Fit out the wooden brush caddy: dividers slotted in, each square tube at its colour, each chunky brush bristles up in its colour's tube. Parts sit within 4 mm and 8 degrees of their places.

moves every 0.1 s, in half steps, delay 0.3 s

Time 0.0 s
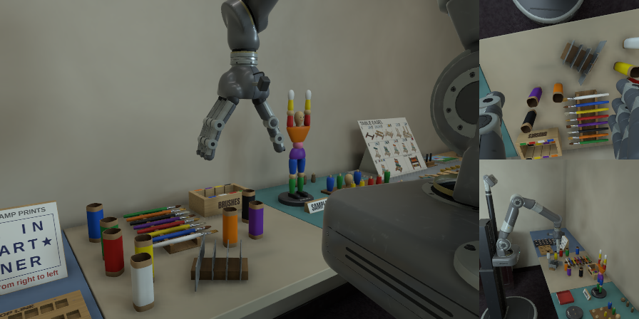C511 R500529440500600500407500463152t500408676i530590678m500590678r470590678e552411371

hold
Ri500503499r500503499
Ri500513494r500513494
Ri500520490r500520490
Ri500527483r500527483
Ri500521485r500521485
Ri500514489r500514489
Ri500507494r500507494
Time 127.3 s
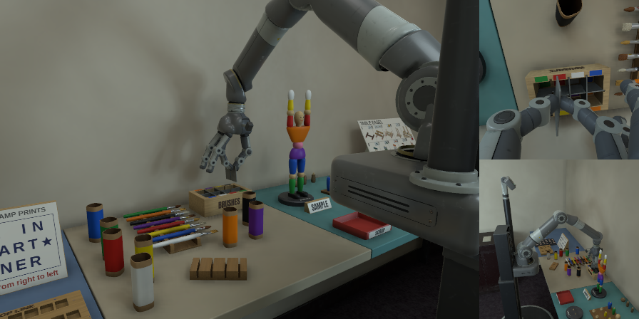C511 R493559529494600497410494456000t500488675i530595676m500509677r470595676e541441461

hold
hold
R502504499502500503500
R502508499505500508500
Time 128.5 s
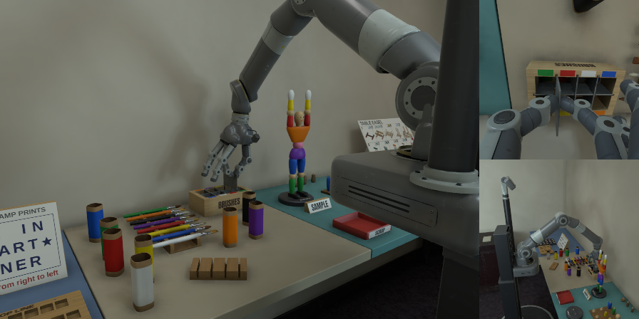C511 R494568534488599501418491443000t500488675i530595676m500509677r470595676e544442464

R503540501495500508500
R501538502494500509500
R501522502
hold
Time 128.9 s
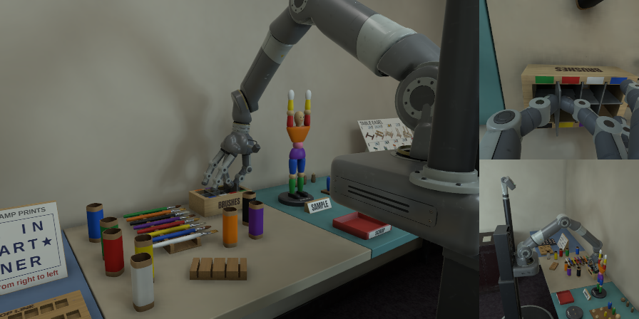C511 R494576534486599500419488443000t500488675i530595676m500509677r470595676e544446468

hold
hold
Rt500510496m500484492
Rt500503499m500494498
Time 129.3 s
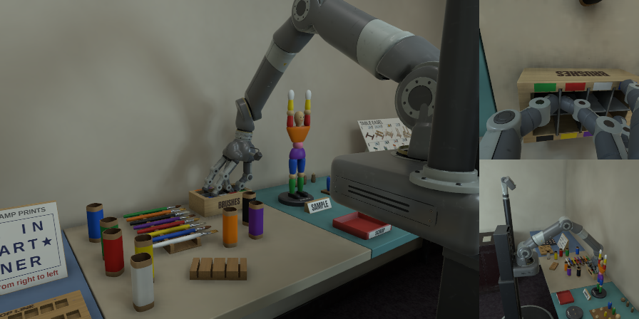C511 R494581534482598497419484443000t500488675i530595676m500509677r470595676e546450472

Rt500499500m500501500
Rt500498500m500502500
Rt500497500m500503500
Rt500496500m500503500
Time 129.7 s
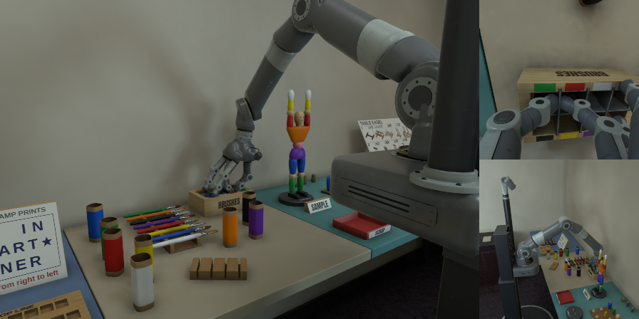C511 R494581534482598497419484443000t500488675i530595676m500509678r470595676e546450472

hold
Rt500499500
hold
hold
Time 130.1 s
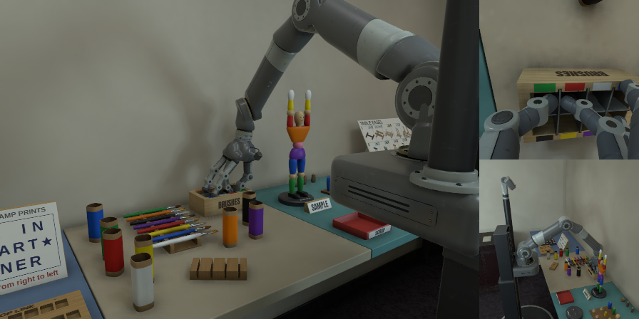C511 R494581534482598497419484443004t500485675i530595676m500513678r470595676e546450472

R500498500
R500482500
R500464496t500499500i500507497m500501500r500507497e499478484
R504458476i500517491m500502500r500518490e502464473
R508462452499498498500t500498501i500518489r500520489
R514464422500498496500i500515490r500516489
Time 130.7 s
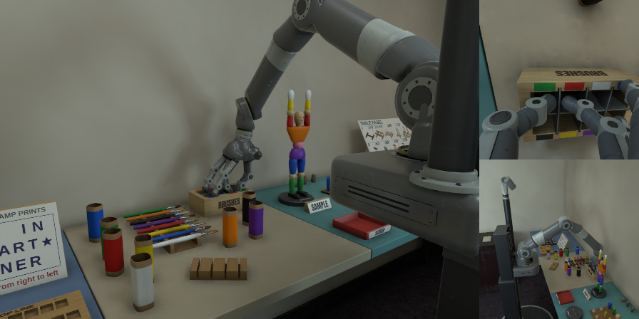C511 R494581534482598497419484443007t500484675i530595676m500514678r470595676e546449471

R519464395498500494500i500513490m500501500r500512490
R521466380498500494500t500499500i500511492r500509493
R519470378497498492500i500507494r500507495
R522474379497498492500i500503497
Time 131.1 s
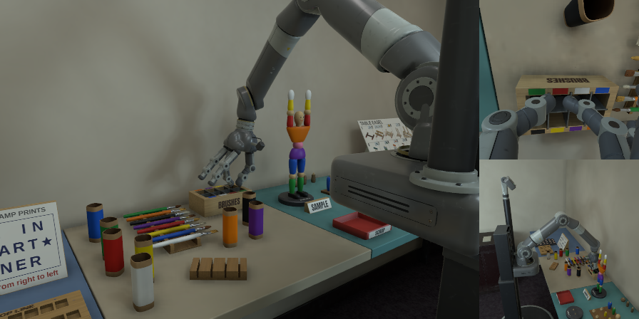C511 R496571524483599497419485443010t500482676i530613666m500516678r470615665e547438463

R521476377497500492500i500502498e510450423
R521480380496500493500i500505496r500501499e509456425
R519484388496500493500
R516494414497500495500i500502498
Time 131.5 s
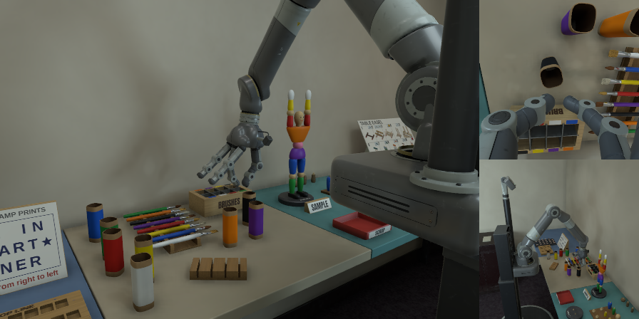C511 R501564497488599497419488442011t500482676i530621660m500516678r470624658e551423446

R510500441
R505502471498500497500
hold
hold
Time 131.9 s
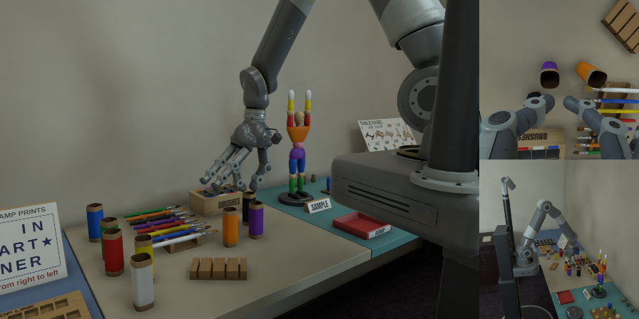C511 R505561475491600496418490443012t500482676i530625657m500516678r470623659e554415432

hold
R500524500500498500500
R500548500500496500500
R500554500500496500500
